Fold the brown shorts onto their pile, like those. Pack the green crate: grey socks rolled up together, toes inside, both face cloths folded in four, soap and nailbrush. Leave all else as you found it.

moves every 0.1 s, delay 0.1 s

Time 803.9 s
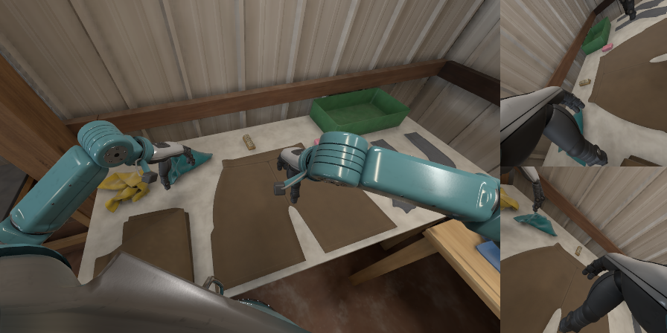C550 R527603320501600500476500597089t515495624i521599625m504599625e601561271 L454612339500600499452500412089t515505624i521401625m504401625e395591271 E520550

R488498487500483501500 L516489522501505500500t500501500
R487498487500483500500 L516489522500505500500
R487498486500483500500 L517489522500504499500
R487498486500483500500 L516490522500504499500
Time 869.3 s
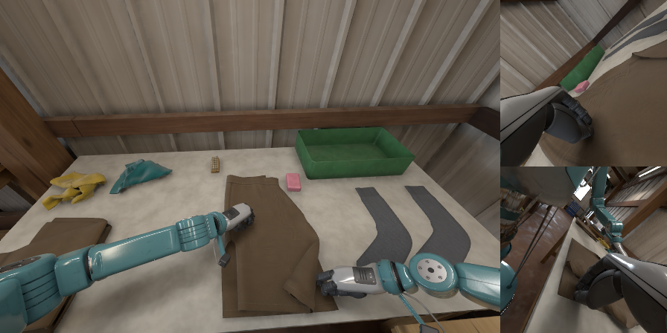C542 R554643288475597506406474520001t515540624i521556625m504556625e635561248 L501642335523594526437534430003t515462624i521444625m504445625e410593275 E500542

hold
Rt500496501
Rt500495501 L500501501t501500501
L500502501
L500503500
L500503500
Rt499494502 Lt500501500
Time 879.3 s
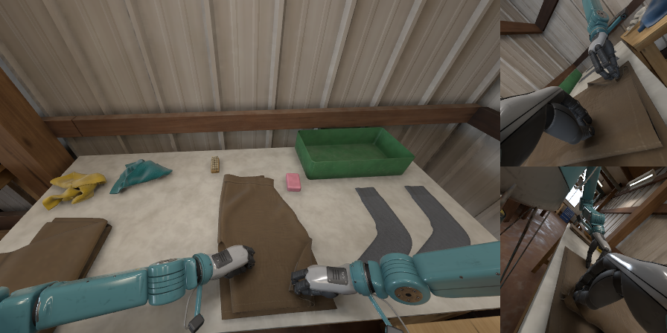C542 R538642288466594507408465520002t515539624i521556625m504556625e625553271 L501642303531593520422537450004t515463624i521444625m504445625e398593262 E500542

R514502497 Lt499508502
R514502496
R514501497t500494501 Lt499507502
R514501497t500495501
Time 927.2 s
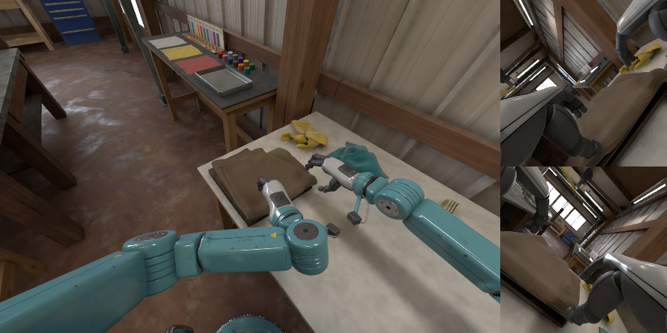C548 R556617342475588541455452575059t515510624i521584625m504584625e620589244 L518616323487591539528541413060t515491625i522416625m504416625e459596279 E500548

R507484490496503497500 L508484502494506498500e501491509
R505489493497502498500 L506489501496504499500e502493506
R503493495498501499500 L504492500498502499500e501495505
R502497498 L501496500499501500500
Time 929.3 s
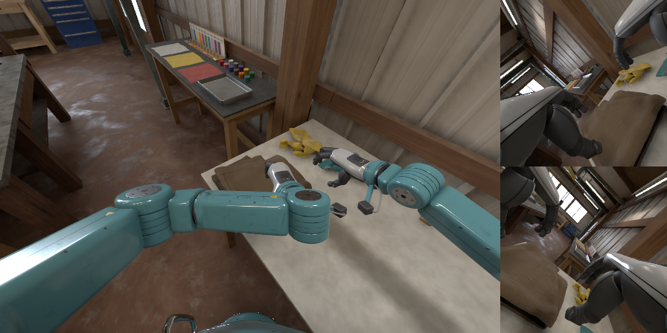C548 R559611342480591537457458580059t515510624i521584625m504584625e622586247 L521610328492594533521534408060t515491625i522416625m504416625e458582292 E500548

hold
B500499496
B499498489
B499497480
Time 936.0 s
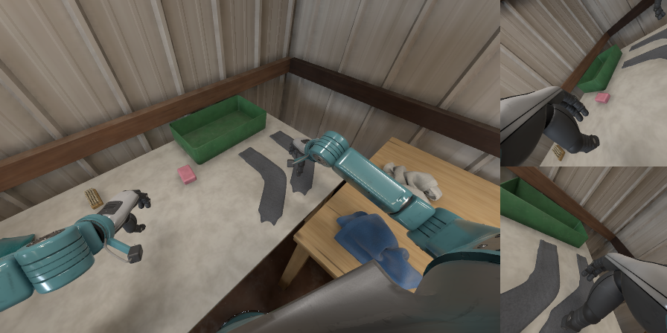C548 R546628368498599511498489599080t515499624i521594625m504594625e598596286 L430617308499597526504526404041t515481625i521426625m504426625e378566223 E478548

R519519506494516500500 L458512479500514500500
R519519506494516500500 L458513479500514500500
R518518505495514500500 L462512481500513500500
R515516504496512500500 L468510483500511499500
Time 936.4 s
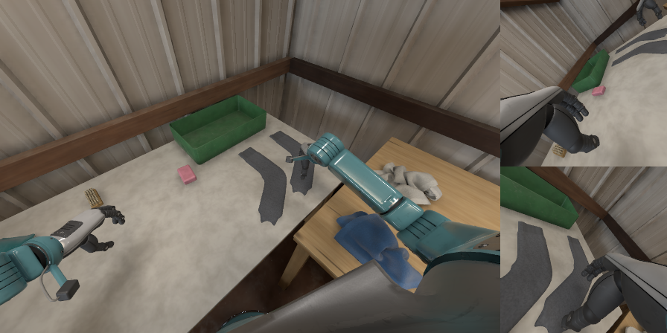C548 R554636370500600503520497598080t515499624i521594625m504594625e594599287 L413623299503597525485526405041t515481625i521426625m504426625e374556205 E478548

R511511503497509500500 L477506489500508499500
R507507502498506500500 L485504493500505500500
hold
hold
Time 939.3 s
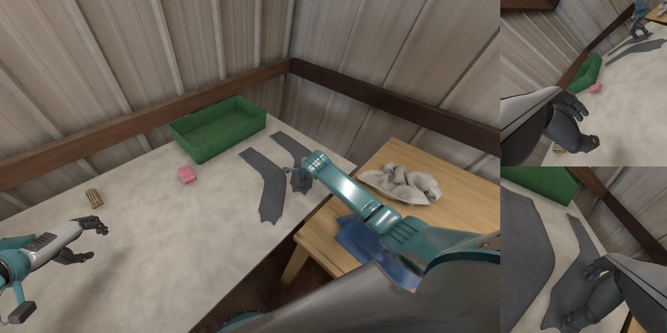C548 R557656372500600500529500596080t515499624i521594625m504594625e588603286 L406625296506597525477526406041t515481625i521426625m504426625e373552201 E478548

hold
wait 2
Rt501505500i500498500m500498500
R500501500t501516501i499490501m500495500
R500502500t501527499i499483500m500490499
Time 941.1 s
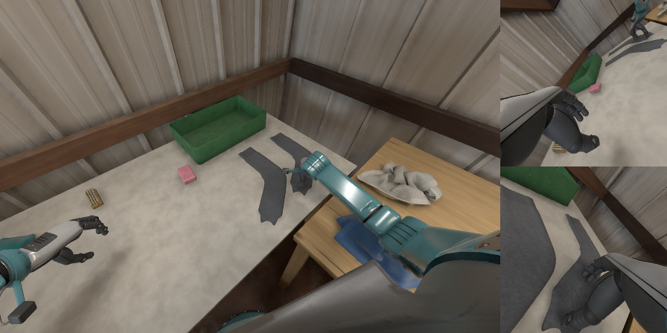C548 R557657372501600501529499596077t515500624i521593625m504592625e588603286 L406625296506597525477526406041t515481625i521426625m504426625e373552201 E478548

R500502499t500517501i500488501m500494500
Rt501532499i500479500m500489500
R500503499t503541493i499474497m500485498
Rt503533492i499478496m500485498
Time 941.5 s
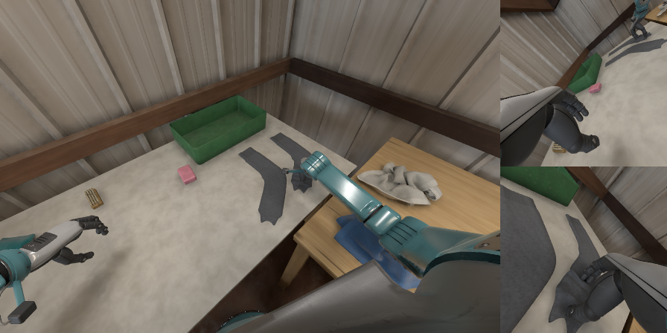C548 R557657372500600501529499596033t516528623i521573625m504581624e588603286 L406625296506597525477526406041t515481625i521426625m504426625e373552201 E478548

R500502500t501518494i500484496m500486498
Rt500503499i500494499m500492500
Rt499488504i501506502m500502502
Rt498474506i501516503m500511503
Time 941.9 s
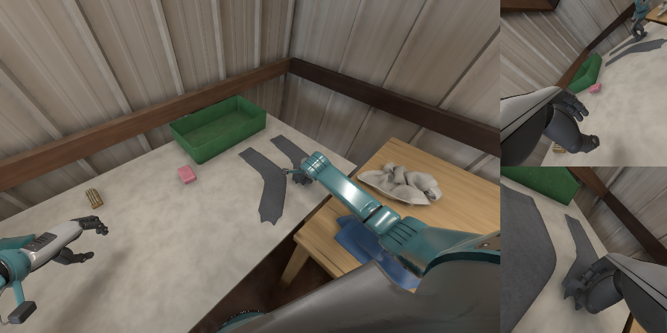C548 R557657372500600500529500596011t517540620i520563623m504569623e587603285 L406625296506597525477526406041t515481625i521426625m504426625e373552201 E478548

Rt498472505i501519502m500513502
Ri500517501m500512501
Rt499488500i500512500m500509500
Rt500492500i500508500m500506501
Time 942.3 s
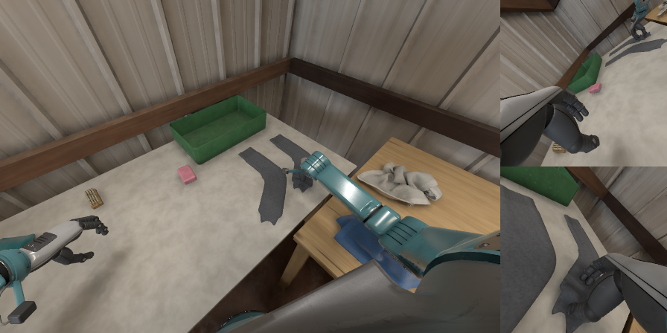C548 R557656372500600501529499596054t515514624i521583625m504583625e587603286 L406625296506597525477526406041t515481625i521426625m504426625e373552201 E478548

Rt500494500i500504500
Rt500496500i500501500
Rt500502500i500501500
Rt501513499i500493500m500497500
Rt502525497i500485499m500493499
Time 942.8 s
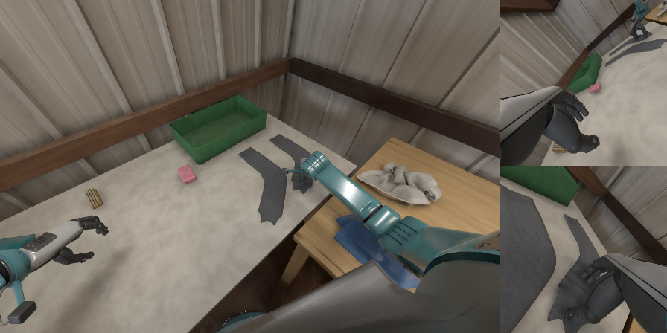C548 R557656372501600501529499596061t515510624i521587625m504585625e588603286 L406625296506597525477526406041t515481625i521426625m504426625e373552201 E478548

R500503500t502532493i499479498m500489498
Rt501521495i499485498m500490498
Rt500508498i500494499m500495500
Rt499490503i500504501m500501501
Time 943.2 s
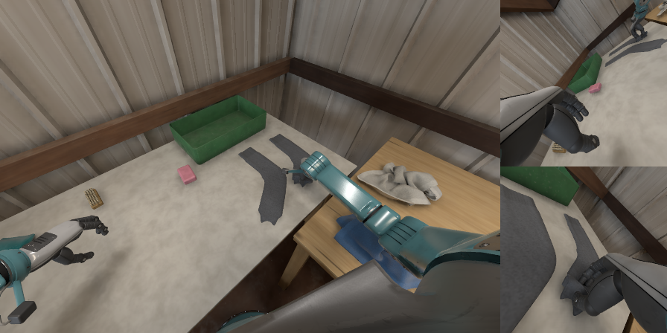C548 R557657372500600501529499596015t517540619i520567623m504573623e587603286 L406625296506597525477526406041t515481625i521426625m504426625e373552201 E478548

Rt499478505i501511502m500505502
Rt499477504i501512502m500506502
Rt499484502i501511501m500506501
R501502500499500500500t499490501i500508501m500505501
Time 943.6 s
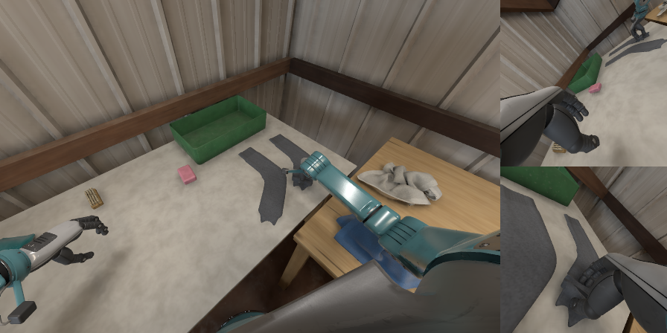C548 R556657372500600501529499596042t515520624i521576625m504577625e587603286 L406625296506597525477526406041t515481625i521426625m504426625e373552201 E478548

Rt500493501m500504501
Ri500503500m500503501
Rt500503500i500500499m500501500
Rt501515498i500493499m500496499
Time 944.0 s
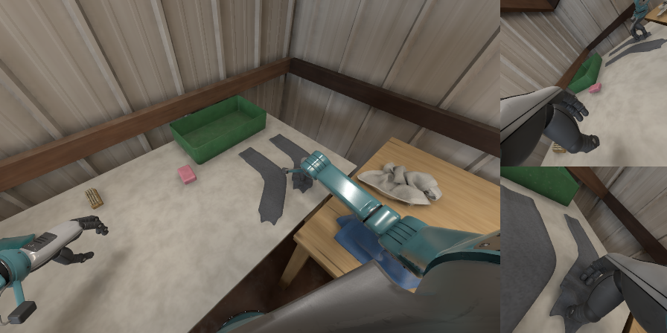C548 R557656372500600500529499596054t515512625i521582626m504580625e587603286 L406625296506597525477526406041t515481625i521426625m504426625e373552201 E478548

Rt502528494i500484498m500492498
Rt503537489i499477496m500488497
Rt503529490i499480495m500488498
Rt501513496i500489497m500491499
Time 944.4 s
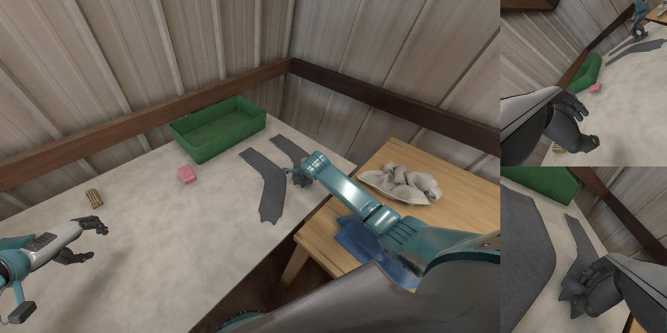C548 R557657372500600500529500596008t517543618i520563623m504570623e587603286 L406625296506597525477526406041t515481625i521426625m504426625e373552201 E478548

Rt500499502i500496500m500496501
R500501500t499495504i500498501
Rt499494504i500499501m500500502
R500502500t499494503i500500501m500500501
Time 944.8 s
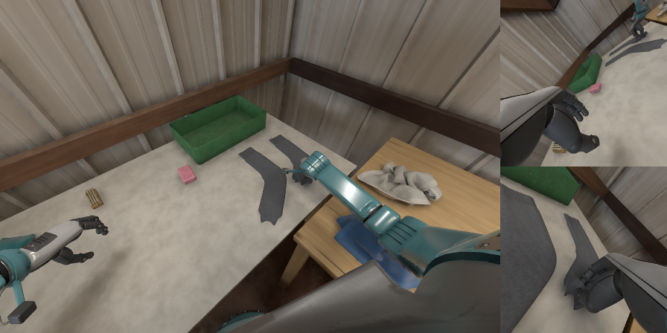C548 R557657372500600500529500596007t517542621i520562624m504564623e587603286 L406625296506597525477526406041t515481625i521426625m504426625e373552201 E478548

Rt499495502i500502501
Rt499491502i501505501m500504501
Rt499486502i501509501m500507501
Rt500486501i501509501m500507501
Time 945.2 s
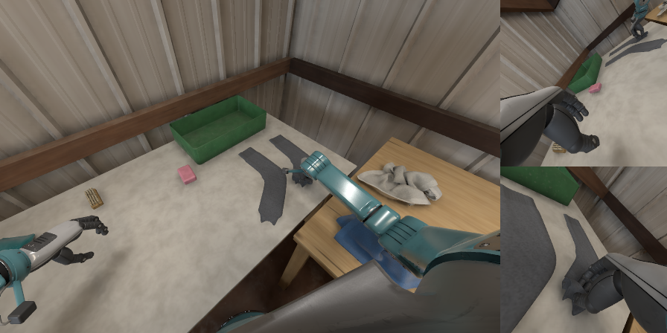C548 R557657372500600500529500596019t515532623i521565624m504567624e587603286 L406625296506597525477526406041t515481625i521426625m504426625e373552201 E478548

R500503499t500487501i500508501m500506501
R500503499t500490501i500506501m500504501
Rt500492501m500504501
R500502500i500504501
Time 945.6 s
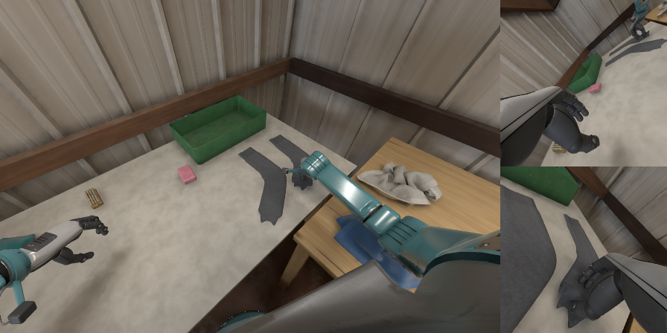C548 R557656372500600500529500596037t515520624i521572625m504572625e587603286 L406625296506597525477526406041t515481625i521426625m504426625e373552201 E478548

Rt500502500i500501500m500501500
Rt501516497i500492498m500496499
Rt502529493i499483496m500491498
Rt504537486i499477493m500488496
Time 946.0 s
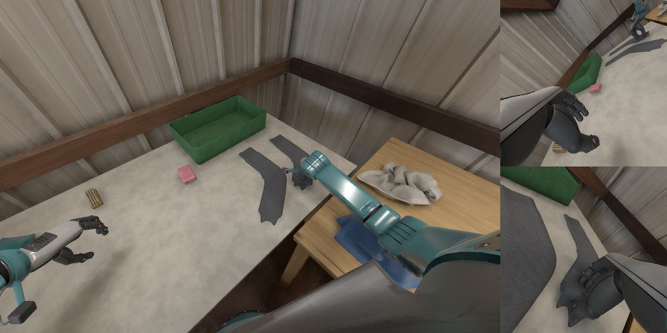C548 R557657372500600500529500596019t516533622i521565624m504569624e587603286 L406625296506597525477526406041t515481625i521426625m504426625e373552201 E478548

Rt503528488i499482494m500489497
Rt502516494i500487496
R500501500t501508498i500491498m500498501
R500502500t500504499i500494499
Rt500501500i500495499m500499501
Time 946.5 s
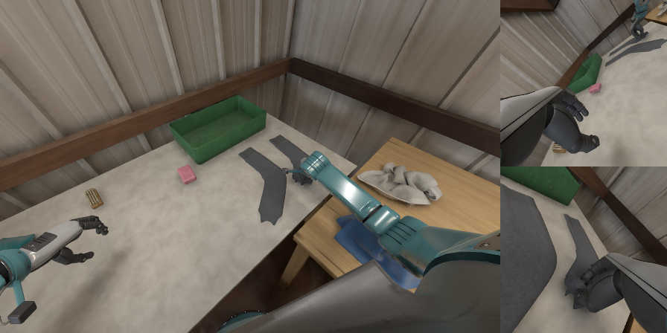C548 R556657372500600500529500596004t516542621i520560624m504561623e587603286 L406625296506597525477526406041t515481625i521426625m504426625e373552201 E478548

Rt500499501i500497500
Rt500498501i500498500m500500501
Rt499495502i500501501m500502501
Rt499491503i501503502m500501502
Rt499491503m500502502
Rt500497501i501502501m500501501
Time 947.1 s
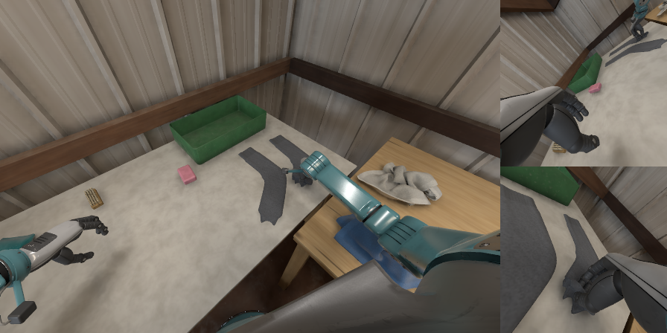C548 R556657372500600500529499596011t515535624i521560625m504561625e587603286 L406625296506597525477526406041t515481625i521426625m504426625e373552201 E478548

R500503499t501512497i500494498m500497499
R500502499t502523492i499487495m500494497
Rt502523491i499487495m501493497
R500502500t504528486i499482492m501491496
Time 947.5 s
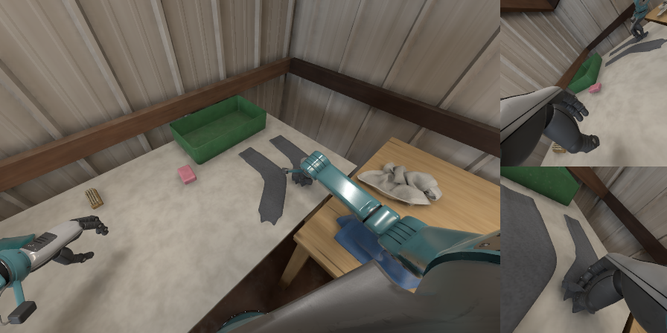C548 R556657372500600500529500596003t515540623i521558624m504558624e587603286 L406625296506597525477526406041t515481625i521426625m504426625e373552201 E478548

Rt504529485i499481491
Rt504530484i499480491m500492497
Rm500492497
Rt505530484i501479491m500491497
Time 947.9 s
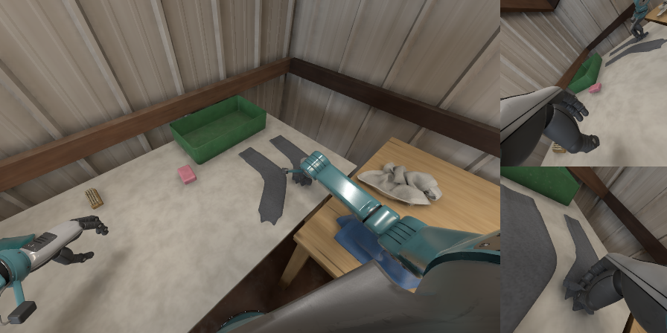C548 R556657372500600500529500596001t514541623i516558624m504556623e587603286 L406625296506597525477526406041t515481625i521426625m504426625e373552201 E478548

hold
Rt506531483i503478490m501491496
Ri503478490
Rt505532483
hold
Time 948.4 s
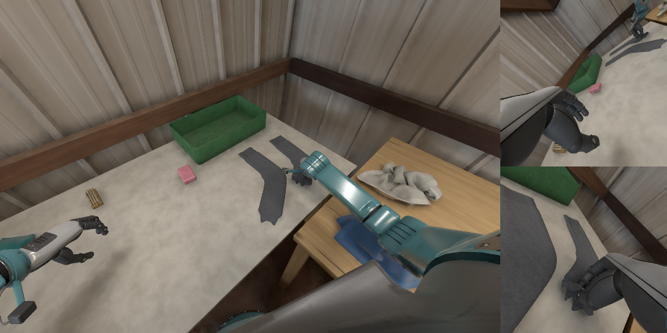C548 R556657372500600500529500596001t516541623i521557624m505556624e587603286 L406625296506597525477526406041t515481625i521426625m504426625e373552201 E478548

Rm500491496
Ri499478490
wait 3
R500499499
R500495499
R499487499
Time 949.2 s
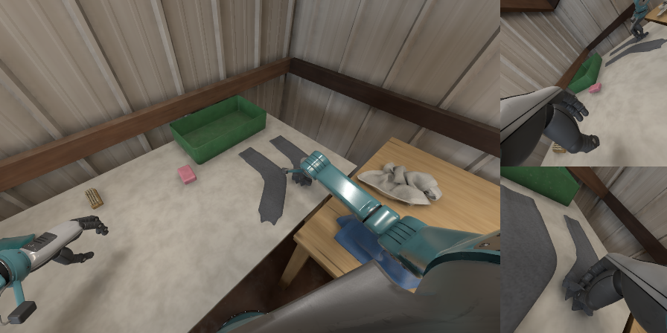C548 R556656372500600500529500596000t515541623i519557625m504555624e587603286 L406625296506597525477526406041t515481625i521426625m504426625e373552201 E478548

R496480499m501491496
R490477496500499500500
R484477493
R479480490500498500500i500477489
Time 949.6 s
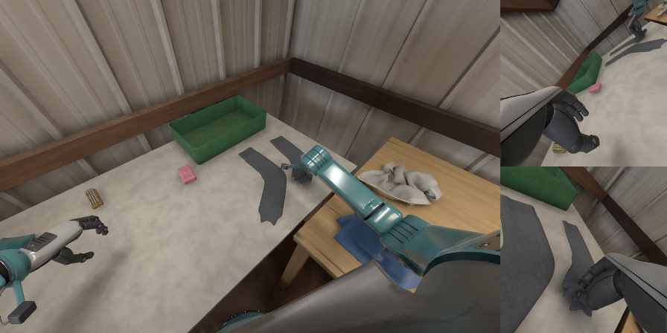C548 R553648371500600500528500596000t515541623i519557625m504555624e588602286 L406625296506597525477526406041t515481625i521426625m504426625e373552201 E478548

R476484488500498501500
R474487487499498501500
R474488487499497500500t504533482
R474494485
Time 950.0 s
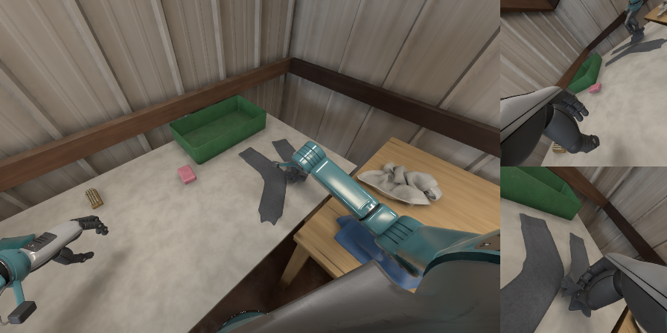C548 R543642366500600500526500597000t516541623i521557625m504555624e584604286 L406625296506597525477526406041t515481625i521426625m504426625e373552201 E478548

R475500483500498500500
R476507481
R478511481500499500500e492507493
R480516481
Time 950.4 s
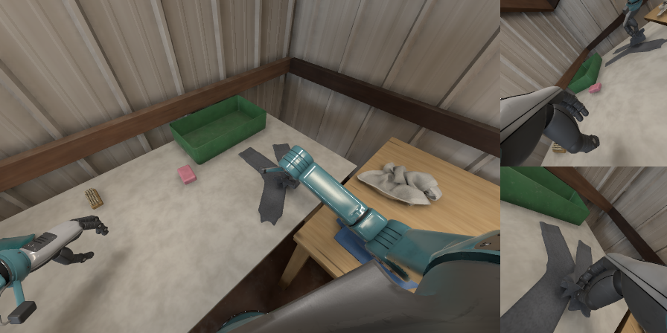C548 R533642358500600500523500597000t516541623i522557625m504555624e579607284 L406625296506597525477526406041t515481625i521426625m504426625e373552201 E478548

R485520483
R489522485
R493520489500501500500
R495515492
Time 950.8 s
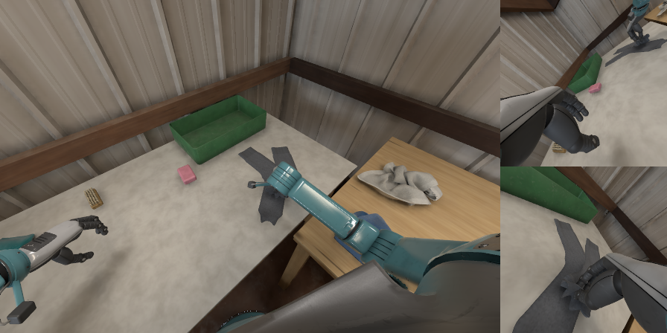C548 R527650352500600500523500597000t516541623i522557625m504555624e577610279 L406624296506597525477526406041t515481625i521426625m504426625e373552201 E478548

R497510496
hold
hold
hold
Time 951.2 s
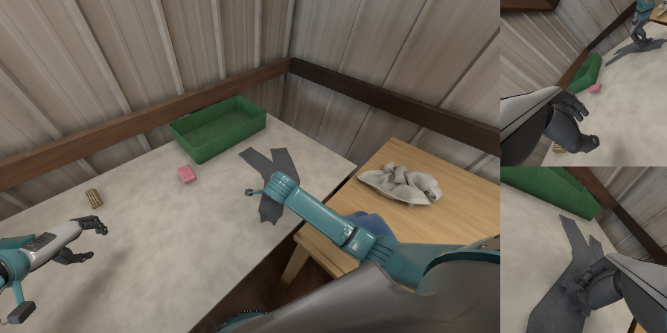C548 R526653350500600500524500597000t516541623i522557625m504555624e576610278 L406624296506597525477526406041t515481625i521426625m504426625e373552201 E478548

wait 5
R500502499
R500504499
R500505500
R500504500
